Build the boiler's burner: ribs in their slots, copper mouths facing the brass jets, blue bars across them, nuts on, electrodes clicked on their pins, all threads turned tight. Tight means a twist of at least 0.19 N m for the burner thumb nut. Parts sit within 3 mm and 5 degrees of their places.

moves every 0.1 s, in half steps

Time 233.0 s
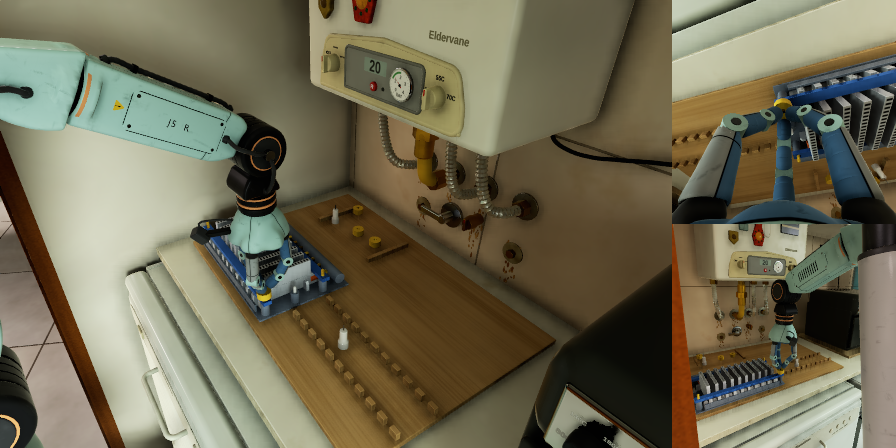C532 R472621406499600503518497598005t500489646i509505647m491505647e412524351

R500500500501392496500
R500500500501392496500
R500500500501392496500
R500500500501390496500
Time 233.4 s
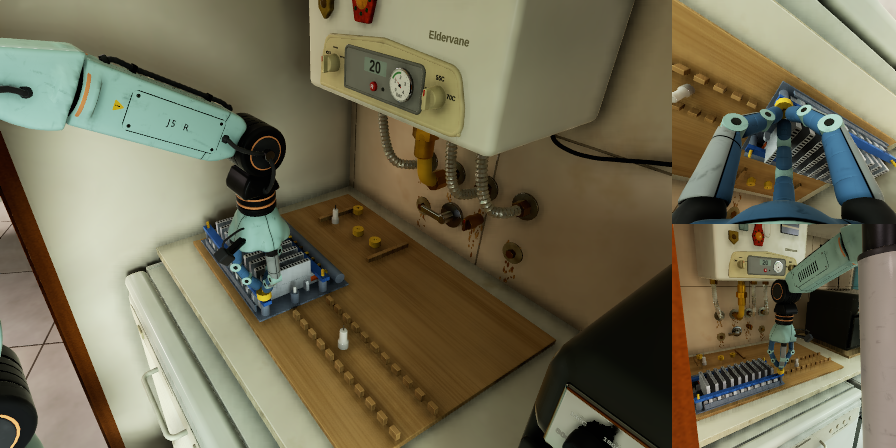C532 R472621406500600503434498575005t500489646i509505647m491505647e412524351

R500500500500388498500
R500500500500390498500
R500500500503390497500
R500500500503390497500
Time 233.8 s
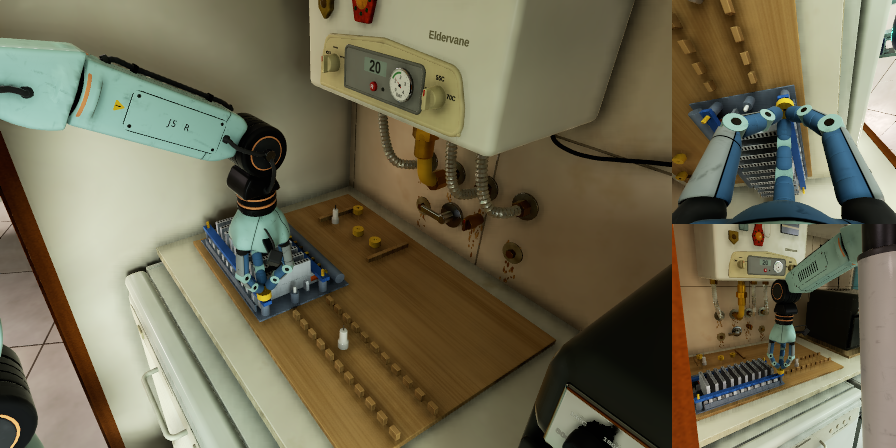C532 R472621406499600503400499502005t500489646i509505647m491505647e412524351

R500502500501396496500
R500512500500434498500
R500520500500486500500
R500516500500542502500
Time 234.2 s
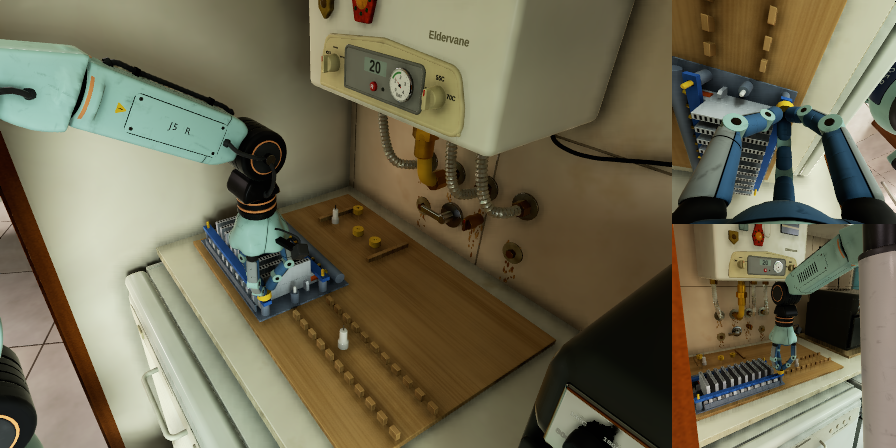C532 R472622405499600503406500465005t500489646i509505646m491505646e412525352

R500512500500586502500
R500512500499608504500
R500512500499614504500i501502502
R500510500497612503500t500501500i501503502
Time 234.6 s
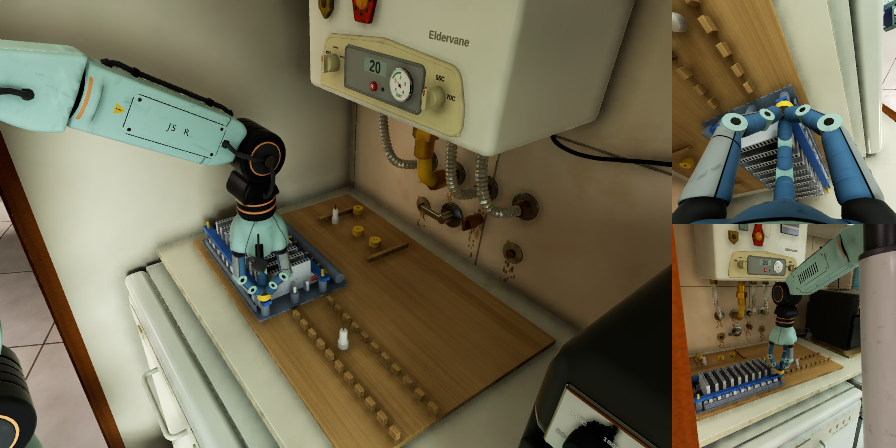C532 R472622405500600504406498535004t500489647i508503645m492506646e412525352

R500510500497612503500m498499501
R500512502499612506500i502504502
R500512502499612506500t500502500
R500510502499614504500m498499502
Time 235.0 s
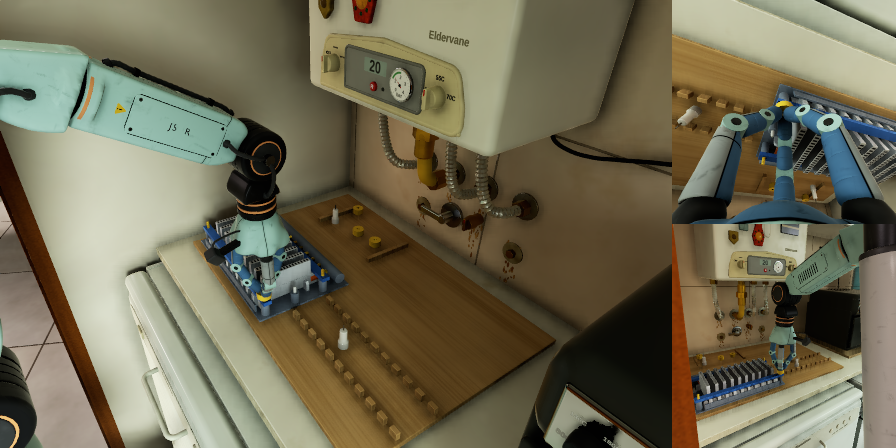C532 R472622405500600503471497596004t500489647i508504646m492506646e412525352

R500512502499614504500i502505503m497498502
R500512502499612504500
R500512502499612506500t500502499
R500512502499614504500i503504502m496499502
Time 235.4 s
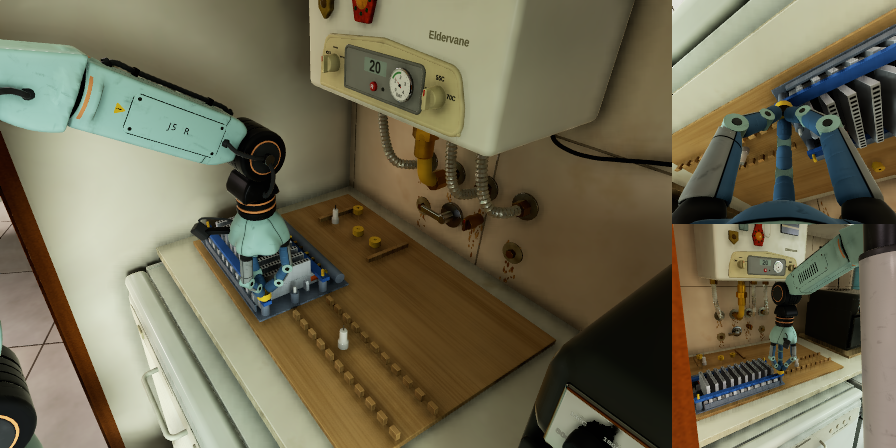C532 R472622405500600503541497591004t500488648i508504647m492505646e412525352

R500512502499612504500t500503498i503505502
R500512502499610504500i504505502
R500512502499614506500i504505502
R500512502499612506500t500504498m495500502
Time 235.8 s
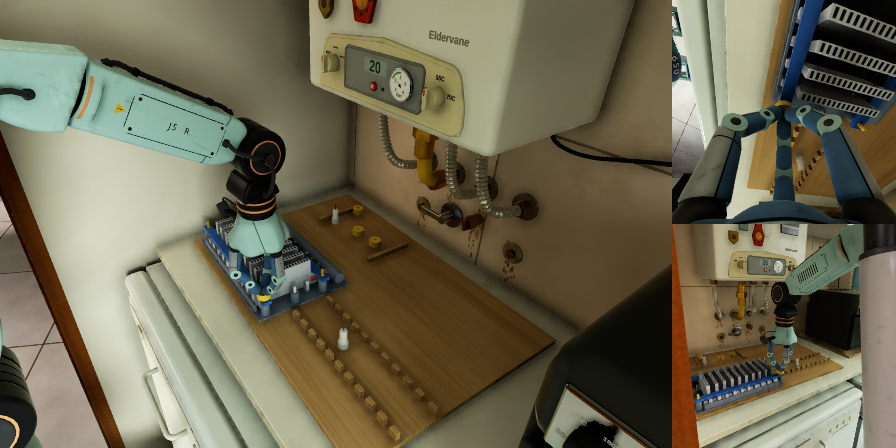C532 R472622405500600503598500522005t500488647i508505646m492505646e412525352

R500512502499612504500
R500512502499614504500t500505498i504505502
R501510502499614504500
R502510500499612504500
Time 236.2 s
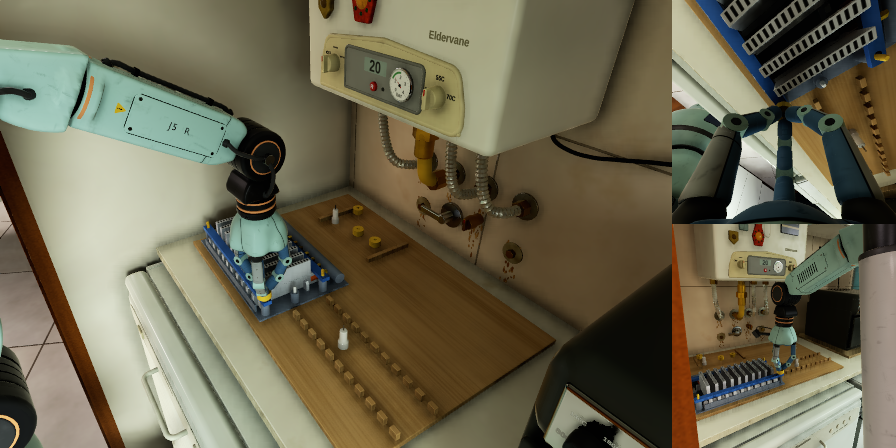C532 R472622406500600503583502444005t500489647i509505646m492506646e412525352

R500512500499612504500i504505503m494499503
R500512500499614504500t500505498
R499510498499614504500t500504498
R499512498499612506500t500502499i502507503m493498503
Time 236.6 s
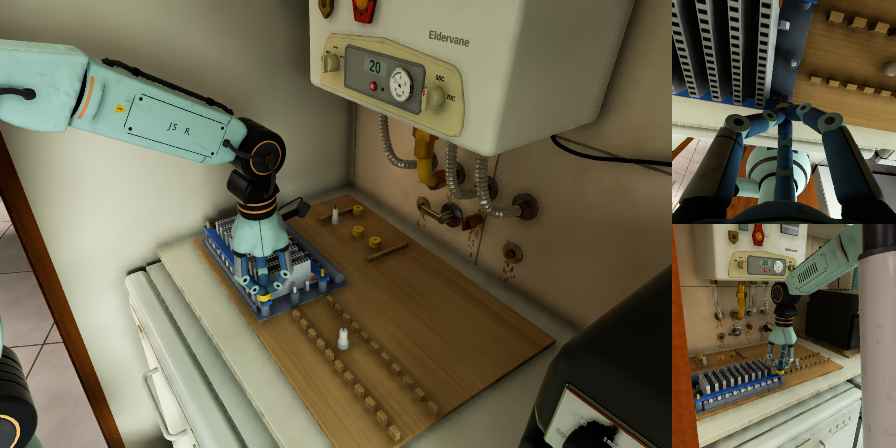C532 R472622406500600503515503401003t500492645i511503646m493506646e412525352

R498512500499612506500t500498501m492498503
R498512500499614506500t500497501i501509503
R496512499499604504500m491499503
R496512499499566504500i501510503
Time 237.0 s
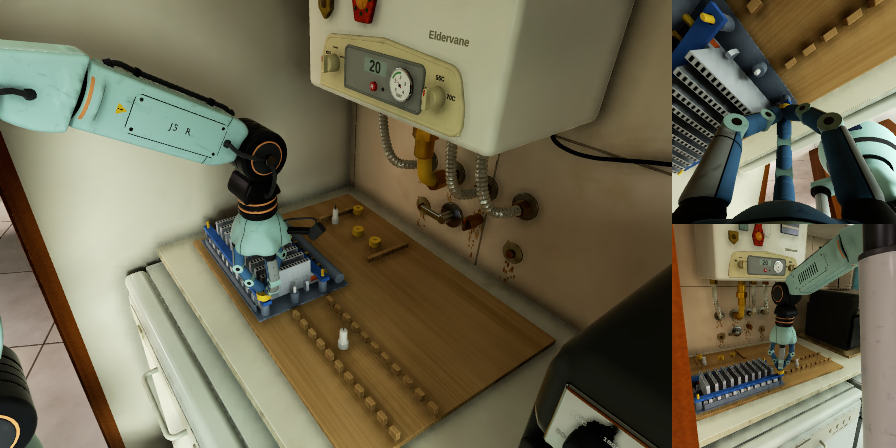C532 R472622406500600504443503418004t500490647i510502646m492504646e412525352

R496512499500526502500i501511503m491500503
Ri501512503m491500503
Rm491501503
R496510501i502511504m491501503
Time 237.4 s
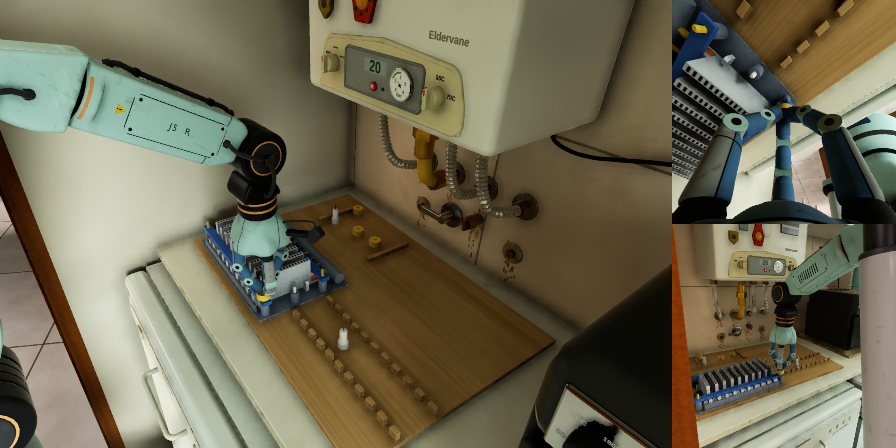C532 R472622405500600504439503421004t500489647i509504646m491504646e412525352

R496500501i502511504
R496490501500494502500m491502504
R498490500500456500500m495502502
R500496500500414498500i501500500m504501499
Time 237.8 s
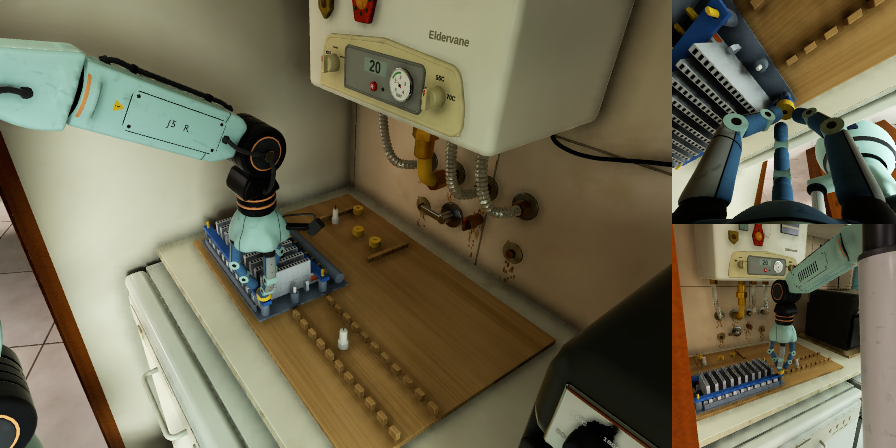C532 R472621406499600503458503409015t500489647i510514650m483505649e412524351

R500500500501394496500i500493498m507500497
R500500500501392496500i499492497
R500500500503392497500i499494498m504500499
R500500500502390499500
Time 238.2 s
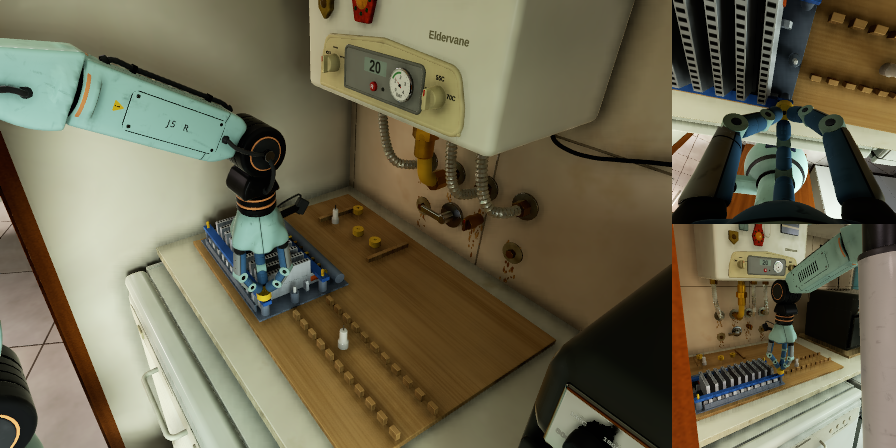C532 R472621406499600504537503407007t500489647i510506647m490506647e412524351

R500500500501388496500m501500500
R500500500501390496500
R500500500501390496500
R500500500501390496500
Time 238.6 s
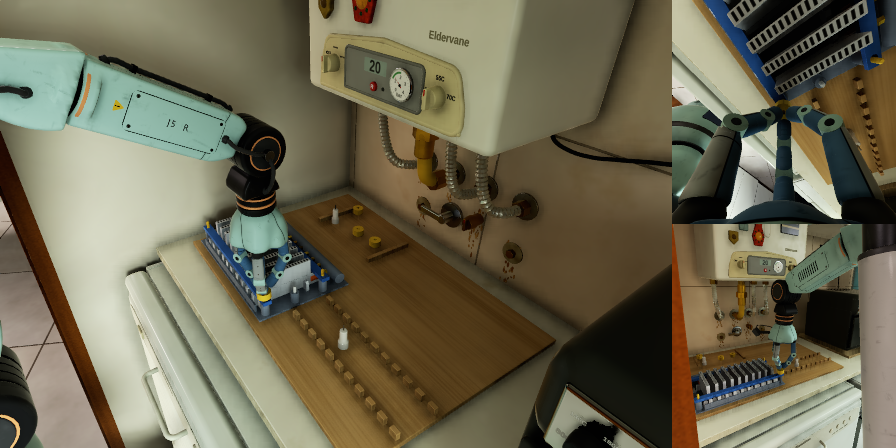C532 R472621406500600503593501465006t500489646i509506647m491506647e412524351

R500500500500390498500
R500500500500390498500
R500500500503390497500
R500502500503398497500
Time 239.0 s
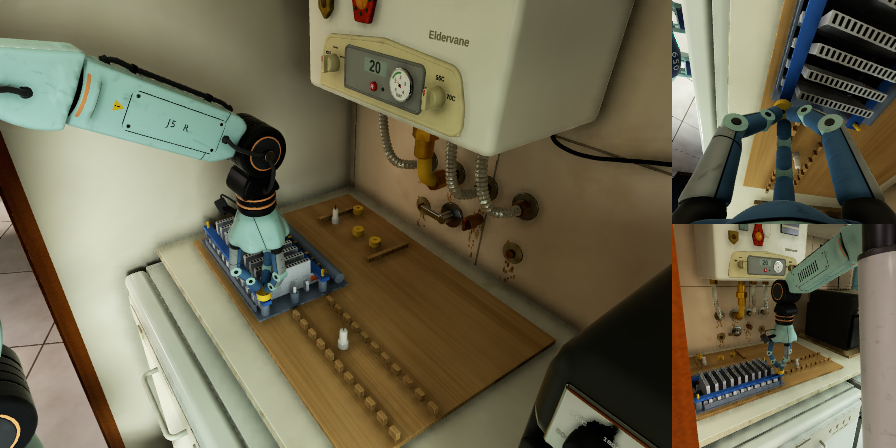C532 R472621406500600504590499544006t500489646i509506647m491506647e412524351

R500512500500438498500
R500520500500484500500
R500516500500534502500
R500512500499574504500
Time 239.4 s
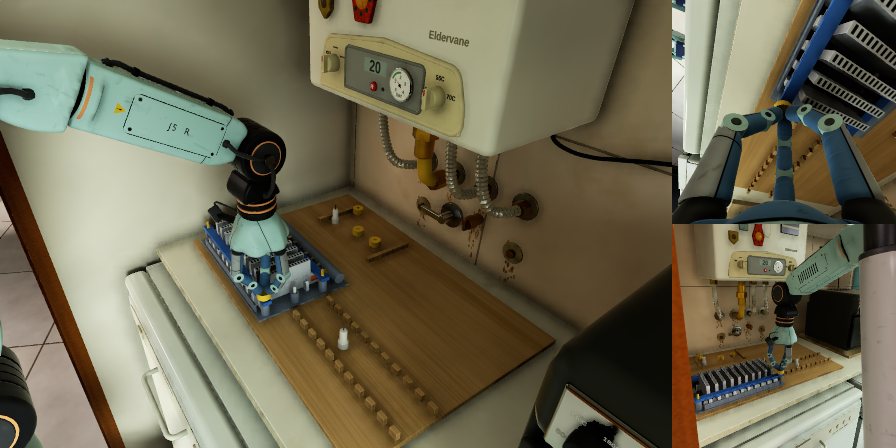C532 R472622405500600504590499544005t500490646i510504647m492506646e412525352

R500512500497592503500
R498510500497588503500t500492501i504505500m493502501
R498504500496556501500t500483501i511511500m485506501
R498496500494524501500t500481501i513513500m482507501
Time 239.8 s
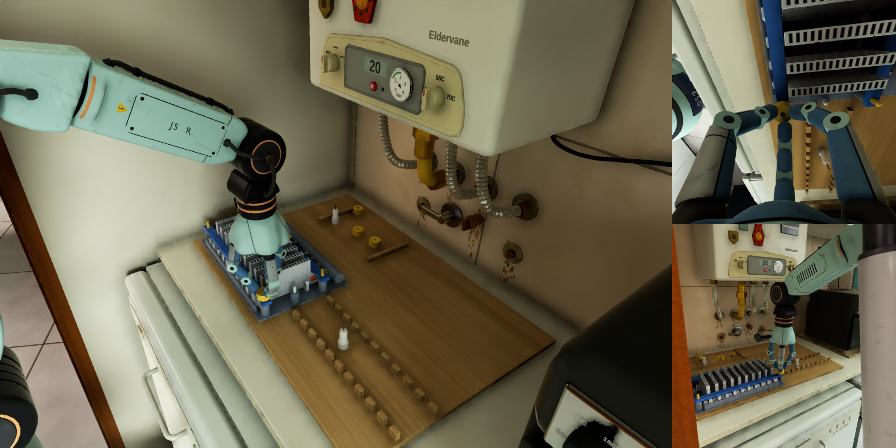C532 R472622406500600502600500497014t500483646i514507646m489508645e413525352

R500494500494506499500t500488500i510508500m483507501
Rt500499499i503502500m496502500
Rt500503500i499498501m502499500
Rt500504500
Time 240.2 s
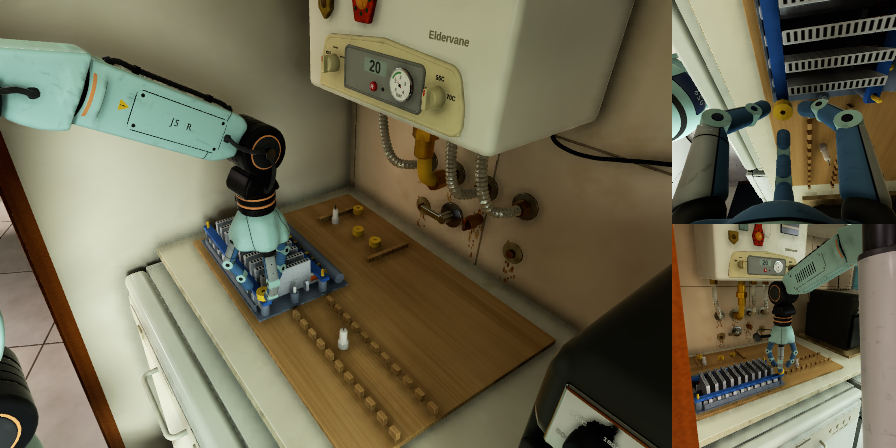C532 R472622405501600500600499495037t500474646i522514646m476513647e413525352

Rm503499500
Rt500501500i499499500
R500502500
R498512501
R496522501
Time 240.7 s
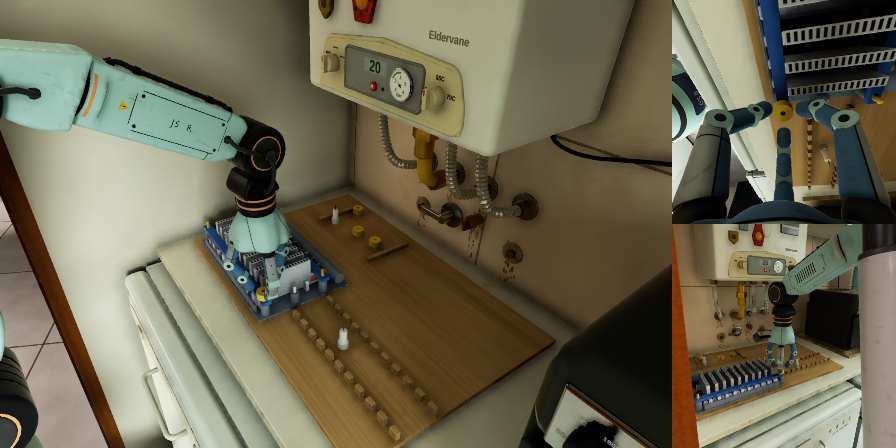C532 R472623406501600500600499495032t500476646i521512647m479512646e413525352

R496520499
R498512500
hold
hold
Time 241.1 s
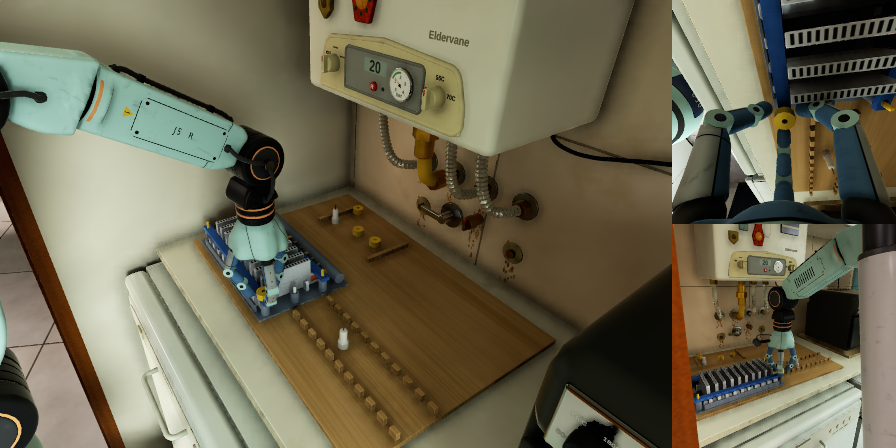C532 R471626406501600500600499495032t500476647i521512647m479512646e414525353

R500500500t500505500i495497500m504498500
hold
Rt500505500i495497500m504498500
Rt500505500i499499499m504498500
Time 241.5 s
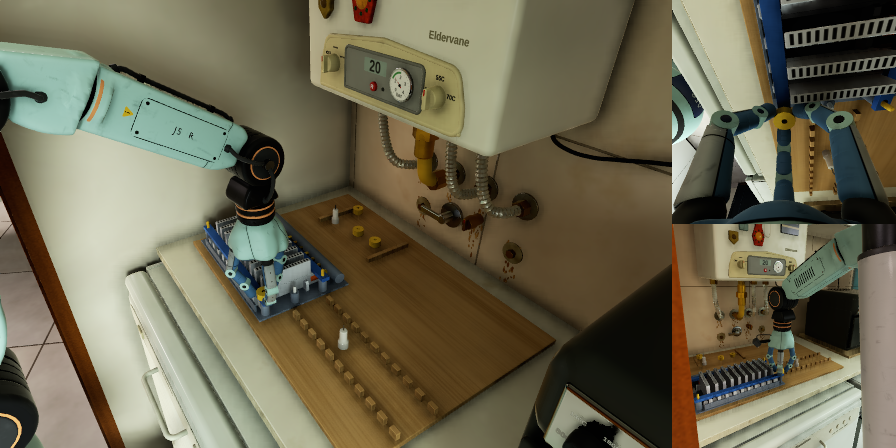C532 R471626406501600500600499495024t500481647i517510647m482510647e414525353

Rt500505500m501500500
Rt500502499i495497498m503498499
Rt500506497i488493495m509494495
Rt500509495i484491493m514492493
hold
R501500496i486493493
